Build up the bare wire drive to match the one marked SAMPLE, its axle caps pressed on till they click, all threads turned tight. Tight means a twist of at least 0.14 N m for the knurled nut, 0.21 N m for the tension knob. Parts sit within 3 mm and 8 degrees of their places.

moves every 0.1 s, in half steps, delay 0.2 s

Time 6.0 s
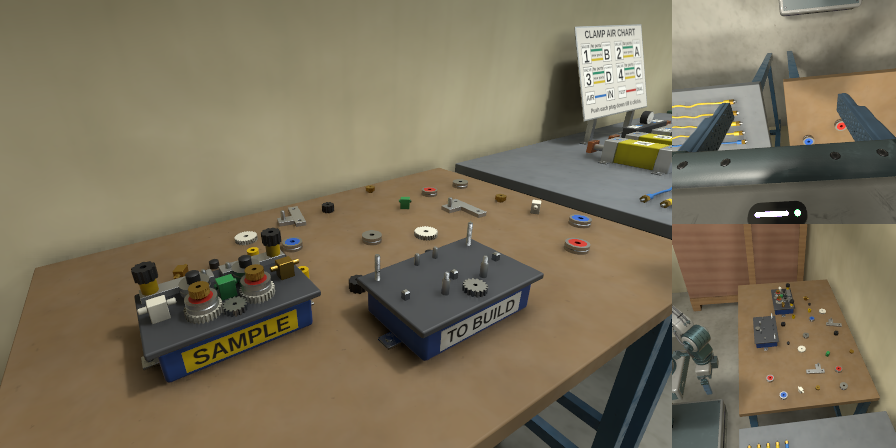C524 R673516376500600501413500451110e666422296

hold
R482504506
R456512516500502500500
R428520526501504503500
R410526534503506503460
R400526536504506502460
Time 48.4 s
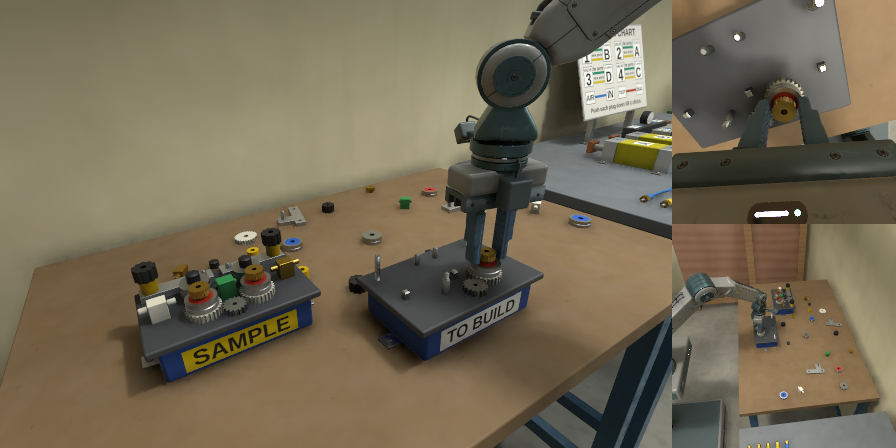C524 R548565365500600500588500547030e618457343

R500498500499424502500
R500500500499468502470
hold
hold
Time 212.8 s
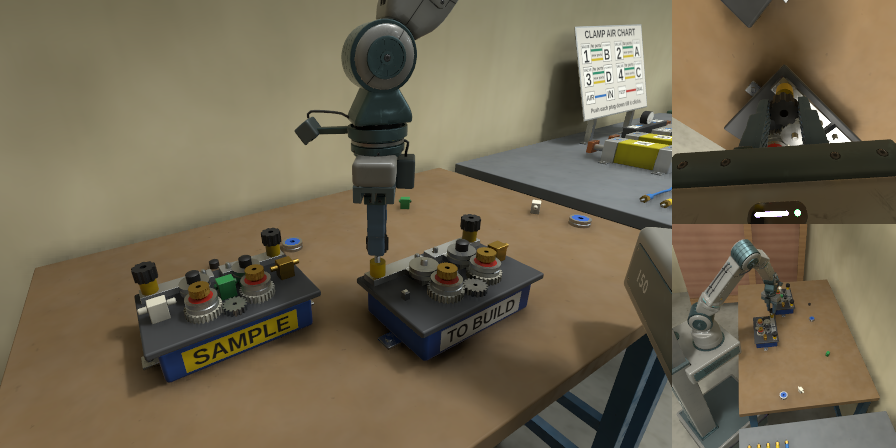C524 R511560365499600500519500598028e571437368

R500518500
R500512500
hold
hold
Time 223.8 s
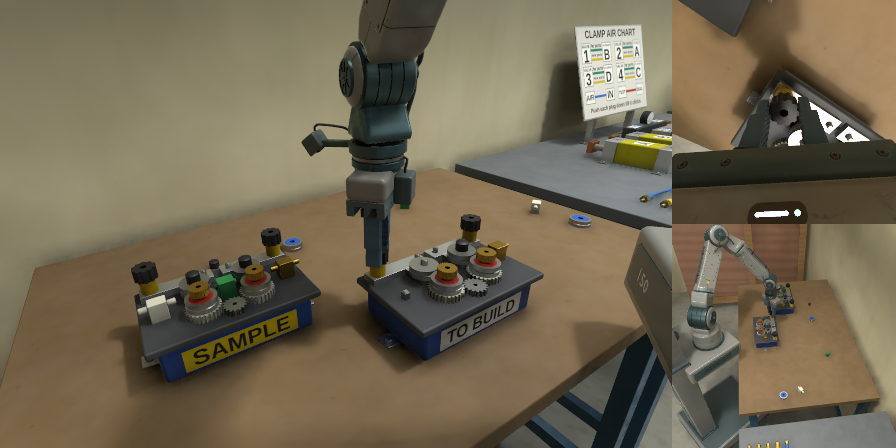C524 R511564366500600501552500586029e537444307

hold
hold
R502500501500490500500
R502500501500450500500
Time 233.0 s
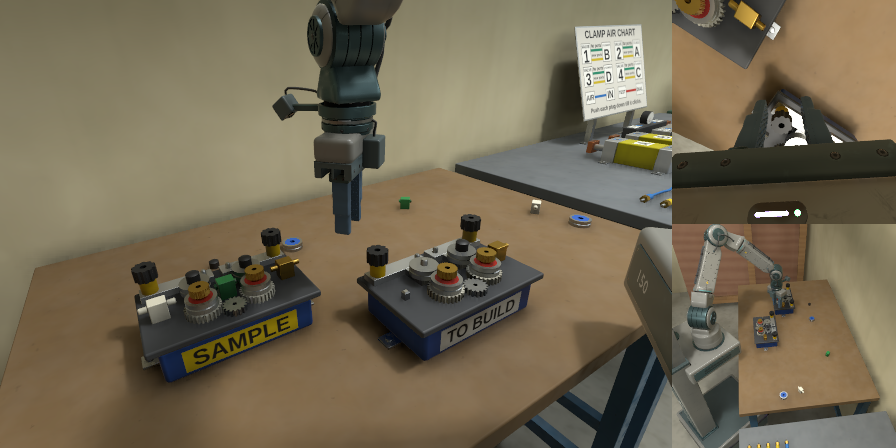C524 R497553374497600502529499596034e535445312

R399500555501472509500
R397502554501472509500
R398508552501472509500
R400518551501472509500
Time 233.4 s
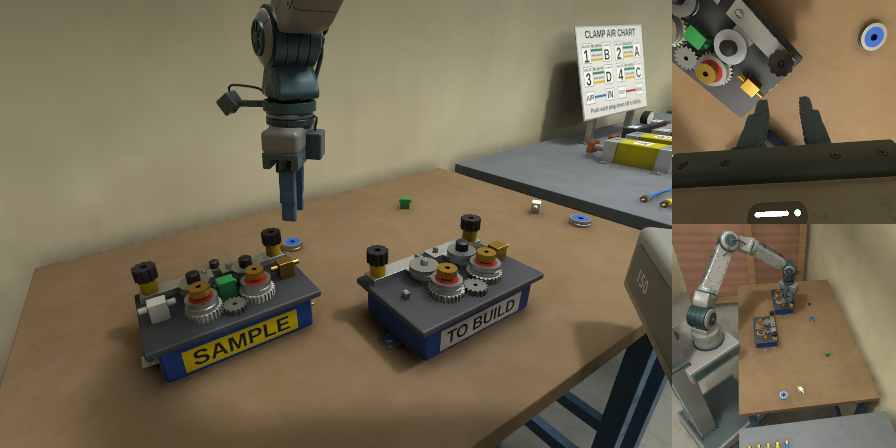C524 R476553385492600501510500599031e527455323

R407536550501474509500
R413552546500476506500
R421570543500478506500
R427578539499480508500
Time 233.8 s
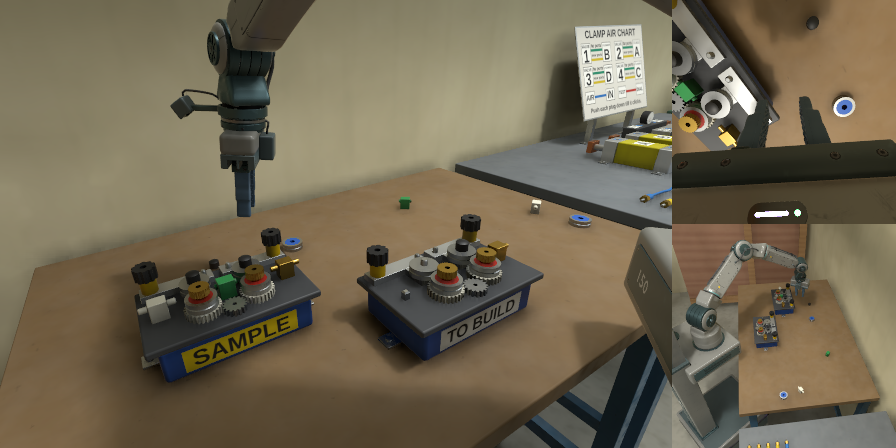C524 R457558395487599500491499600031e520471337

R433584535499482508500
R441580532500484506500
R461568520500490504500
R482548507499494502500
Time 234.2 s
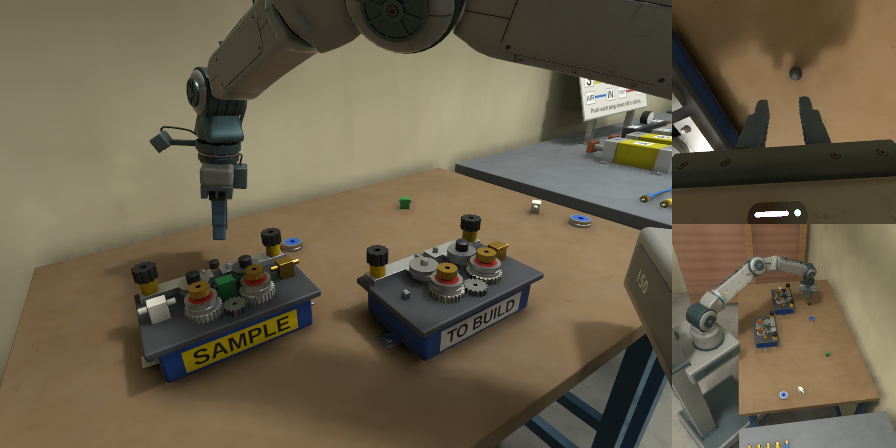C524 R443573403484599497477499597031e517494351

R494524500499498502500
hold
R500502500
hold
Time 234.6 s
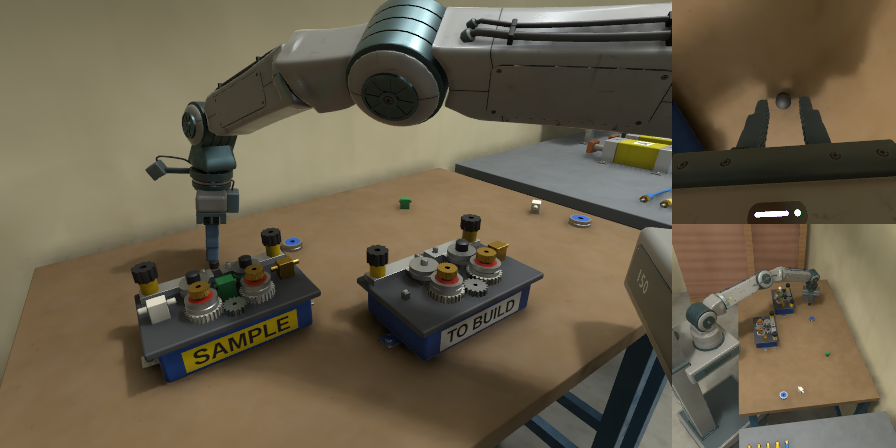C524 R439582405484599496473499596031e517503355

R501502498
R499514497
R499526497
R501526498
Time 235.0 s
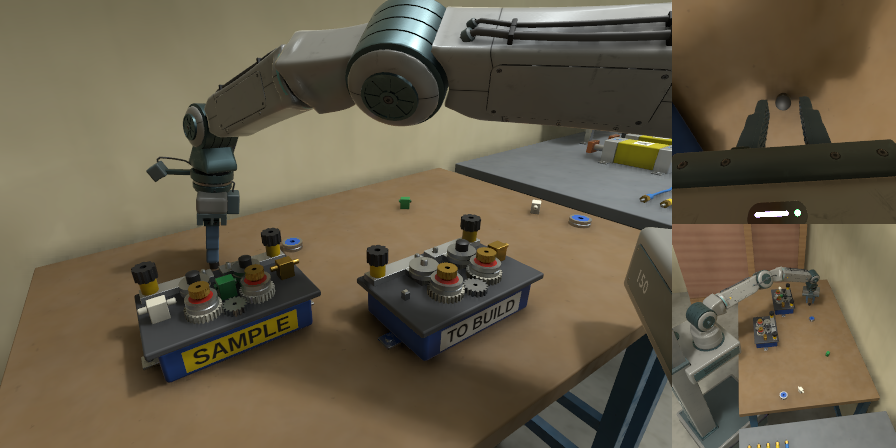C524 R439582404483599496474499596031e517503355

R500514500
hold
hold
hold
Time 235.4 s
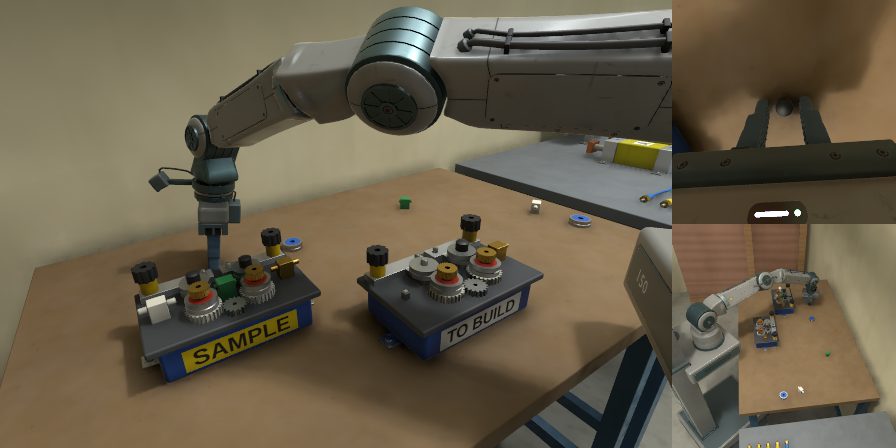C524 R439586404483598496474499596031e517505355

R500500500500500500469
hold
hold
hold
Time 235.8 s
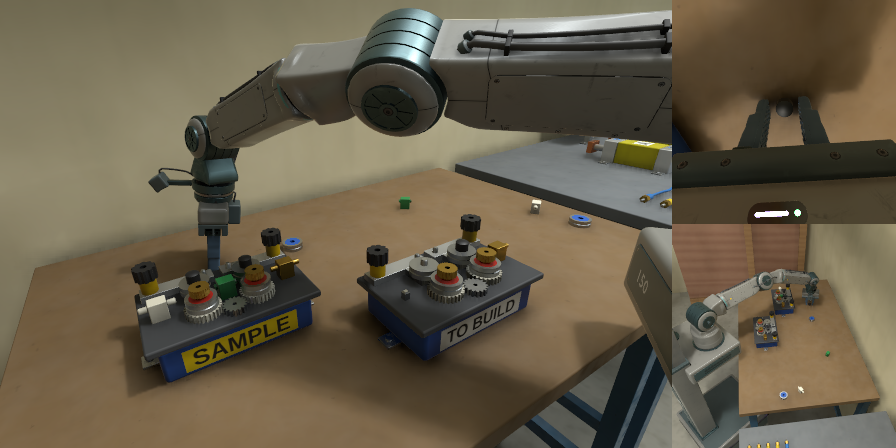C524 R439586404483598496474499596017e517505355

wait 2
R505470498
R515438495
R535414484e499392450
R560416476
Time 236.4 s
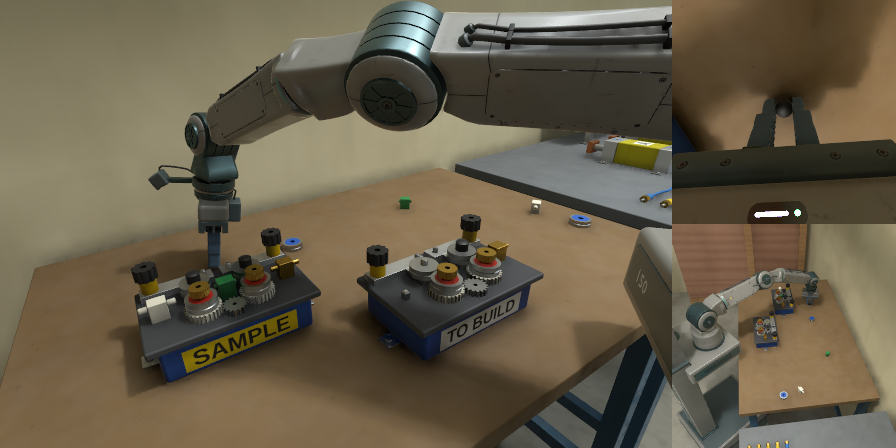C524 R440581404483598496474499596017e517499353

R573418466
R580420464
R582422465
R585428464
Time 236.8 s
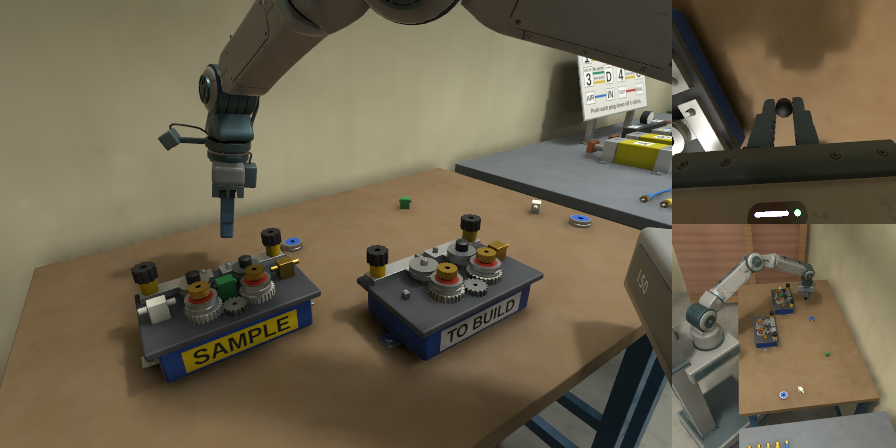C524 R454564398482598496474499596017e520473340

R592452461
R602480458
R607496456
R608498455
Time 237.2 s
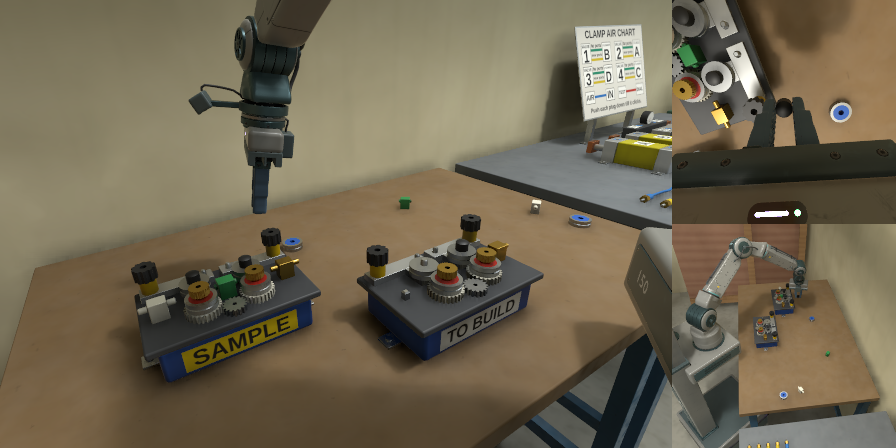C524 R472554390483598496474499596017e530453332

R606500454e554438471
R606500454e555444473
R605500453
R606500454
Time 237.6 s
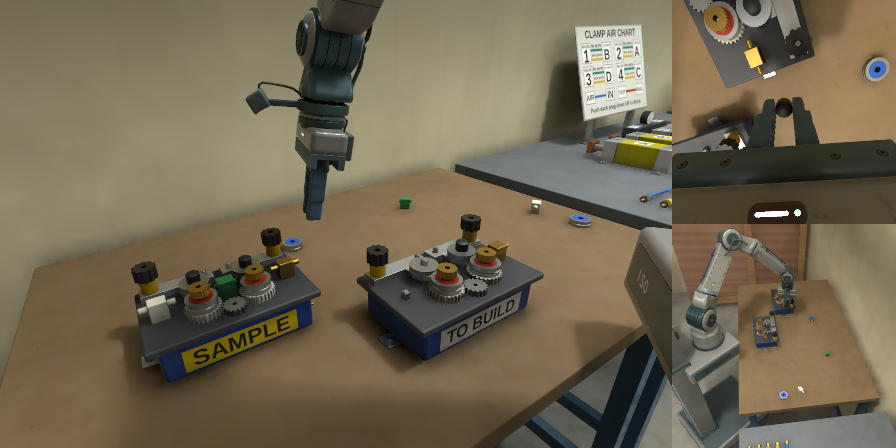C524 R494554380483598496474499597017e541439326

R606500454
R606502456
R600512458
R590522462
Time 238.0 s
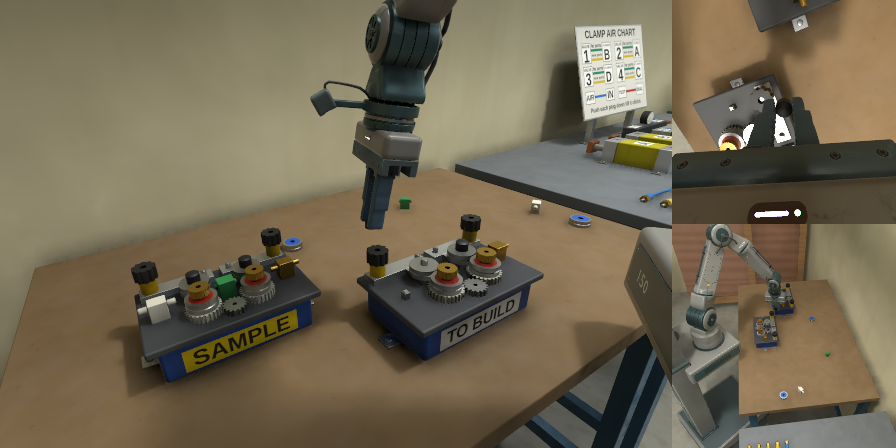C524 R515554370483598496474499597017e555429324

R556532476
R522534490
R503526499
hold
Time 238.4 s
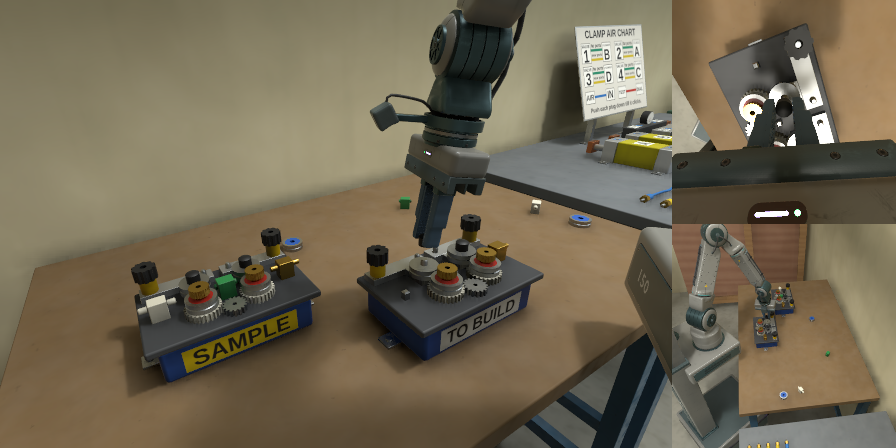C524 R528560365483599496474499597017e559427326

hold
hold
R497508501
R499516502
